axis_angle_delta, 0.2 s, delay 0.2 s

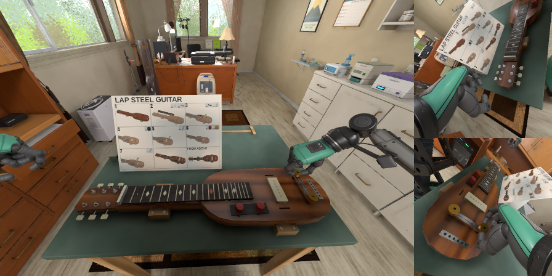R 450 -305 891, 2 5 -100, -4 100 4, 10, tips 17 29 107, 18 63 108, 6 45 62, -10 43 56, -22 42 51. L 367 450 1003, 0 0 -100, -73 68 0, 13, tips 17 -27 106, 17 -67 108, 6 -43 74, -10 -40 66, -21 -39 59. Base. Head 0 30. Camera 155 0 1286, 78 0 -62, 0 -100 0

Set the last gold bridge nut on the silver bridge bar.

right position: 0.0 0.0 -0.1; gripper: 1.5; thumb: 0.0 -0.4 0.0; index: 0.0 0.3 0.0; middle: 0.0 0.0 0.0; ring: 0.0 0.0 0.0; little: 0.1 -0.1 0.0
left position: 0.0 0.0 0.0; rotation: 0.98 0.21 -0.02 0.1; gripper: 1.3; thumb: 0.0 0.0 0.0; index: 0.0 0.1 -0.1; middle: 0.0 -0.1 -0.1; ring: 0.0 0.0 0.0; little: 0.0 0.0 0.0
base: 0.0 0.0 0.0
